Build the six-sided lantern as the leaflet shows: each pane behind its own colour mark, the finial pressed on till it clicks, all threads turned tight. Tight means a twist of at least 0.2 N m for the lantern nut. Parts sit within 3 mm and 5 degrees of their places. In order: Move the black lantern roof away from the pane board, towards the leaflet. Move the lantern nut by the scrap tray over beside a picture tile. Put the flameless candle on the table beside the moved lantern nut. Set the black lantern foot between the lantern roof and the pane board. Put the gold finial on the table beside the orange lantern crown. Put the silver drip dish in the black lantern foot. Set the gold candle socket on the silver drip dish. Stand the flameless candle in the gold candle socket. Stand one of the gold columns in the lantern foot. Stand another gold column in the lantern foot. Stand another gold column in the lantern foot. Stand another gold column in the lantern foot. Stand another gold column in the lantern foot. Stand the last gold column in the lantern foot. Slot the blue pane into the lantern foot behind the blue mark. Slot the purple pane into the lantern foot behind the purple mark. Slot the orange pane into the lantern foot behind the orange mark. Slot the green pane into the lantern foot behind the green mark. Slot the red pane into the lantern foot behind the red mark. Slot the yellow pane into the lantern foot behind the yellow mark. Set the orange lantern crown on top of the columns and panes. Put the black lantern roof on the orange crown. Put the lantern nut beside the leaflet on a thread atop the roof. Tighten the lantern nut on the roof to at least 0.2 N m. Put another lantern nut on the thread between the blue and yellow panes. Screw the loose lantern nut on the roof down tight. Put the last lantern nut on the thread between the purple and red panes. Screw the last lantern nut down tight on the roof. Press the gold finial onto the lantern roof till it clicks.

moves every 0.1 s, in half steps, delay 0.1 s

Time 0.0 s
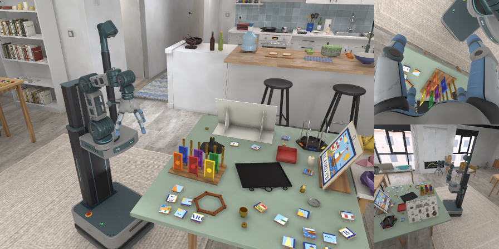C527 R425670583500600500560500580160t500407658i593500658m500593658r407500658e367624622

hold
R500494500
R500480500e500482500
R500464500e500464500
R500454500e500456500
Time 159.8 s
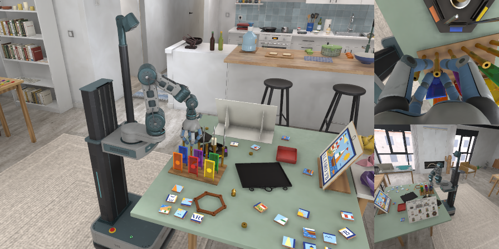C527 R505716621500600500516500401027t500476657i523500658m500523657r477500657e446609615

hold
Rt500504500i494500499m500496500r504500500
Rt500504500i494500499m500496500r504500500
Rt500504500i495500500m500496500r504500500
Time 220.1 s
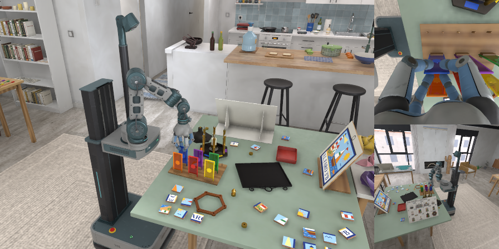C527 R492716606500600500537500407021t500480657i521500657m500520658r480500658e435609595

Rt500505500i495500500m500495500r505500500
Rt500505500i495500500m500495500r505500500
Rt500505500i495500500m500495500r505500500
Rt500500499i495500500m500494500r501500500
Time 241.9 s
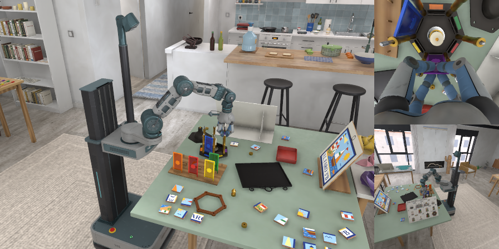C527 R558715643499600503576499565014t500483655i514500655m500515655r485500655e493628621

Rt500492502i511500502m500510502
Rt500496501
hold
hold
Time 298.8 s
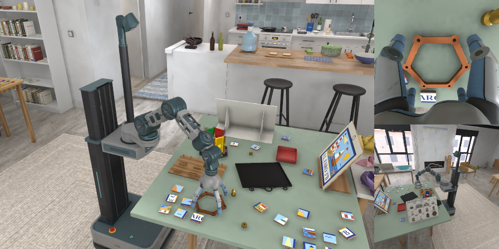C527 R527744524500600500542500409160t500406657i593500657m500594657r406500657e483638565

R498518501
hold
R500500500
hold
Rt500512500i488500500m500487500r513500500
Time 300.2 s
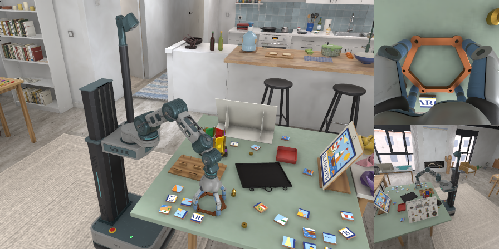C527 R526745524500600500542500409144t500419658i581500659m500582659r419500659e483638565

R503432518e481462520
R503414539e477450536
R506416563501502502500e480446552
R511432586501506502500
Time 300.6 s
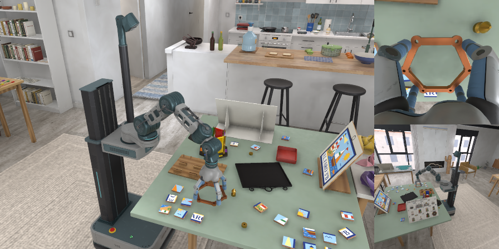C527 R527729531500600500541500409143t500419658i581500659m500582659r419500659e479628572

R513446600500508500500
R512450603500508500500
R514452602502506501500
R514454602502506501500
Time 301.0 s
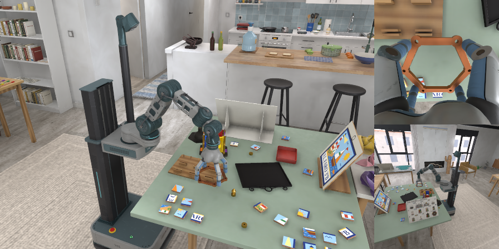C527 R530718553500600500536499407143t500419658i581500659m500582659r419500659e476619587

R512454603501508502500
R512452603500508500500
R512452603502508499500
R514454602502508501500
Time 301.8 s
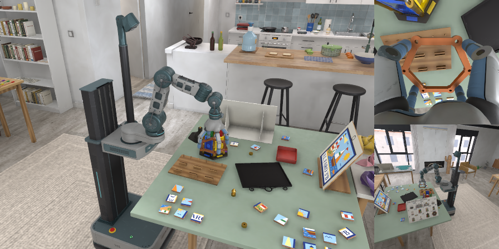C527 R536700597500600499525499403143t500419658i581500659m500582659r419500659e469611612

R514484611502508499500
R514490611500506500500
R512494611501506502500
R512496611502506501500e515500537
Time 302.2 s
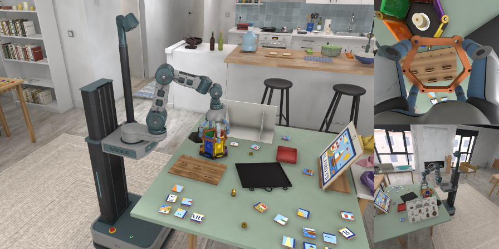C527 R539698621500600499519500402143t500419658i581500659m500582659r419500659e470611622

R513496607502506499500e515502537
R513496598e516502539
R510502581
R507512552500500500500
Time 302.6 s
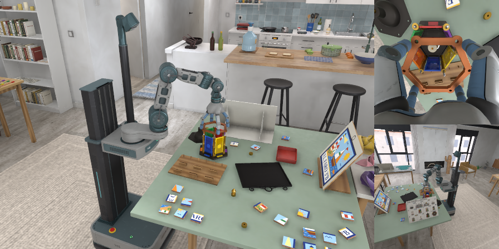C527 R541698642500600500516500401143t500419658i581500659m500582659r419500659e473611630

R503514524
hold
hold
hold
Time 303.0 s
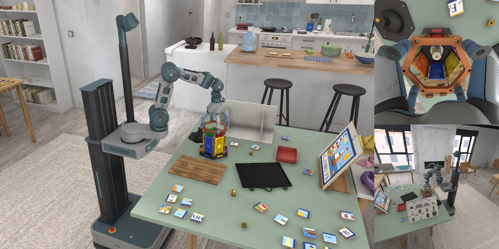C527 R542700646500600500516500401143t500419658i581500659m500582659r419500659e475611632

hold
R500500500
R500504500
R500508500
R500510500
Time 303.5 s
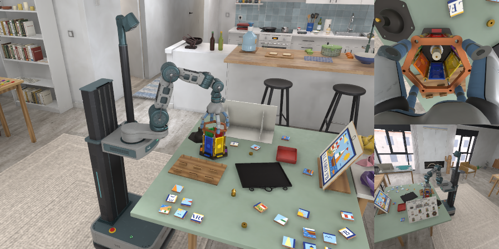C527 R542701645500600500516500401143t500419658i581500659m500582659r419500659e475612632

R498510501i474501503m500473503r526501503
R498510501
R500510500
R500510500
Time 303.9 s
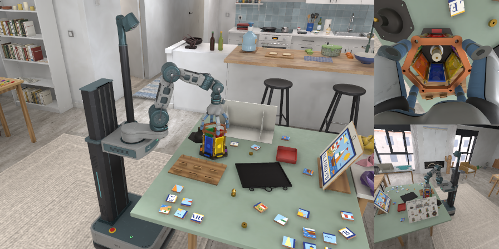C527 R542704646500600500516500401143t500419658i581500659m500582659r419500659e476612632

R500508500
R500508500499500498500
R500510500
R498510501
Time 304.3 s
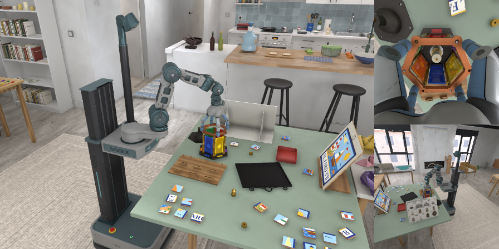C527 R542706645500600500516500401144t500419658i581500659m500582659r419500659e477612632

R498512501
R500498500
hold
hold
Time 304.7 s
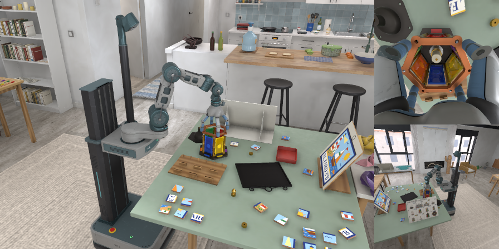C527 R542706645500600499516499401144t500419658i581500659m500582659r419500659e477612632

hold
hold
hold
R498494501
R498492501t500517503i474501503r526501503
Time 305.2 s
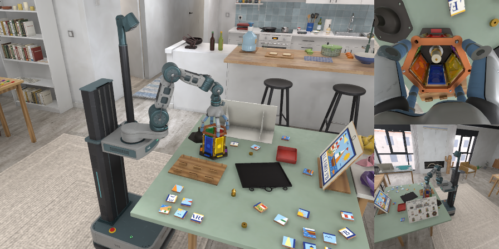C527 R542706646500600499516499401144t500419658i581500659m500582659r419500659e476612632

R498492501i474501503r526501503
Ri474501503r525501503
Ri474501503r525501503
Ri474501503r525501503
Ri474501503r525501503
R500500500i474501503r525501503
R500500500501500502500i474501503r525501503
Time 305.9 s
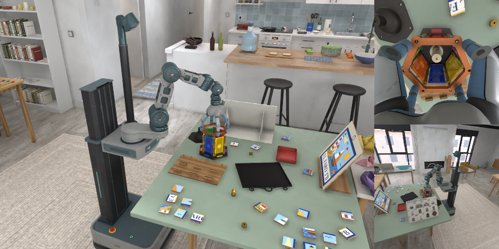C527 R541705646501600500516500401144t500419658i581500659m500582659r419500659e476612632

R500504500i474501503r525501503
R500508500i474501503r525501503
R500510500i474501503r525501503
R500512500i474501503r525501503
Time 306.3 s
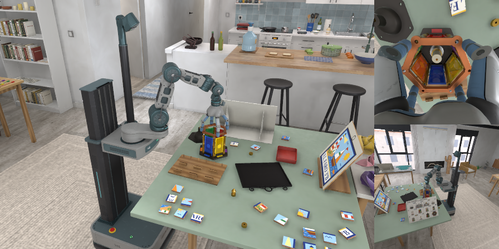C527 R542706646500600500516500401144t500419658i581500659m500582659r419500659e477612632

R502498499500500500500i474501503r525501503
R500498500i474502503r525501503
Ri474502503r525502503
Ri474502503r526502503
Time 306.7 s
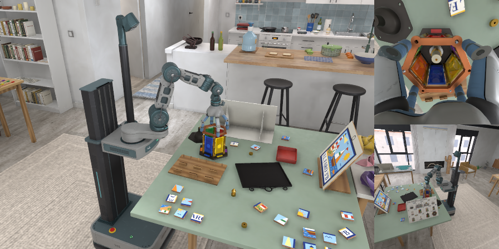C527 R542706646501600499516499401144t500419658i581500659m500582659r419500659e476612632

Ri474502503r525502503
Ri474502503r525502503
Ri474502503r525502503
R500496500i474502503m499473503r525502503
R500492500i474502503m499473503r525502503
Ri474502503m499473503r525502503
Ri474502503m499473503r525502503
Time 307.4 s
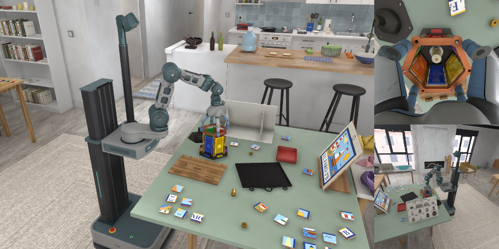C527 R542705646500600500516500401144t500419658i581500659m500582659r419500659e476612632

Ri474502503m499473503r525502503
Ri474502503m499473503r525502503
Ri474502503m499473503r525502503
R499498498i474502503m499473503r525502503
R499500498501500502500i474502503m499473503r525502503
R499504498i474502503m499473503r525502503
R500508500i474502503m499473503r525502503
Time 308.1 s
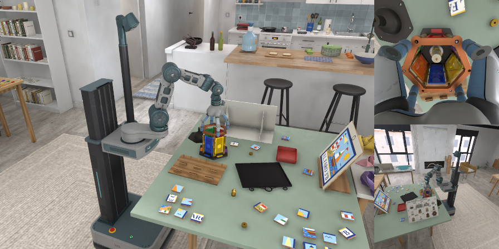C527 R542706645499600500516500401144t500419658i581500659m500582659r419500659e477612632

R500508500i474502503m499473503r525502503
R500508500i474502503m499473503r525502503
R499510498i474502503m499473503r525502503
R499510498i474502503m499473503r525502503
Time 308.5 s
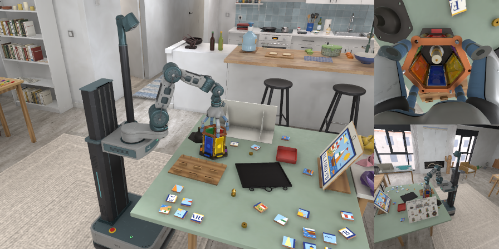C527 R542708645499600500516500401144t500419658i581500659m500582659r419500659e478612632

R500510500i474502503m499473503r525502503
Ri474502503m499473503r525502503
R498502501i474502503m499473503r525502503
Ri474502503m499473503r525502503
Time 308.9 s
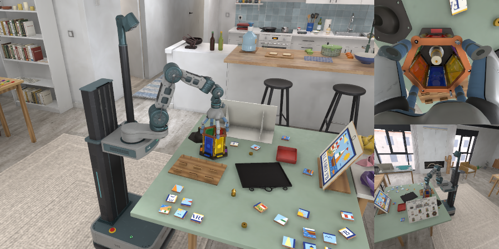C527 R542710645500600500516500401144t500419658i581500659m500582659r419500659e478612632

Ri474502503m499473503r525502503
R500498500500500500500i474502503m499473503r525502503
Ri474502503m499473503r525502503
Ri474502503m499473503r525502503
Ri474502503m499473503r525502503
Ri474502503m499473503r525502503
R500500500t500509501i486501502m499485502r514501502
R500502500t500501500i499500500m500499500r501500500
Rt500498500i502500500m500502500r498500500
R500502500t500496501i504500501m500504501r496500501
Rt500491500i508500500m500508500r492500500
Rt500491500i508500500m500508500r492500500
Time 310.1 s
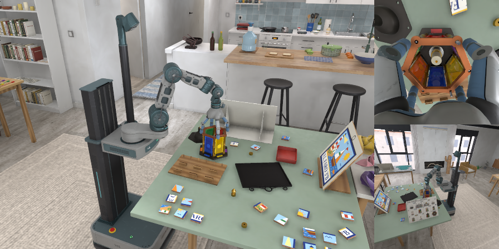C527 R542710645500600500516500401152t500415659i585500659m500586659r415500659e478613633

Rt500494499i506500499m500506499r494500499
Ri503500499
R500490500
R500468500t500499500
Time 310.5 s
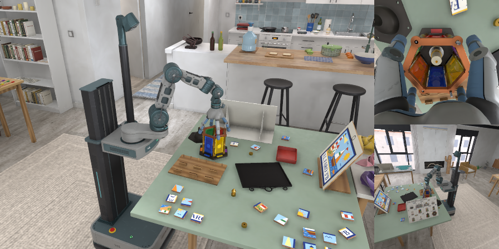C527 R542710645500600500516500401160t500407658i592500658m500593658r407500658e478612632

R497442503
R495418510500496500500i501500500r499500500
R490414524501488502500t500511500i490500500m500490500r510500500
R482428545501478502500t500512500i488500500m500488500r512500500
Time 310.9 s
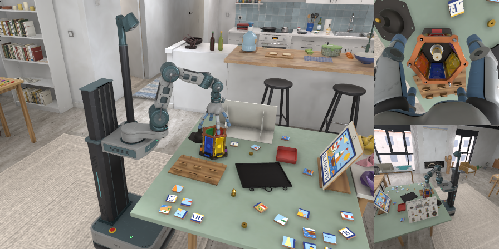C527 R541696647500600500518500402160t500407658i593500658m500593658r407500658e472611632

R475450564500470500500t500510499i489500499m500489499
R469472578500466500500t500510499i490500499m500490499r509500499
R466486583501464502500t500511500i489500500m500489500r510500500
R466492583501464502500t500512500i488500500m500488500r511500500
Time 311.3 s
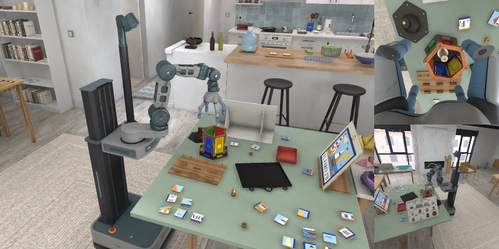C527 R535687661500600500539500408136t500423658i578500657m500578657r421500658e468610637

R466494583500466500500t500512500i488500500m500488500r511500500
R466494583500466500500t500511500i489500500m500489500r510500500
R466500581500464500500t500512500i488500500m500488500r510500500
R467510579500464500500t500512500i488500500m500488500r511500500
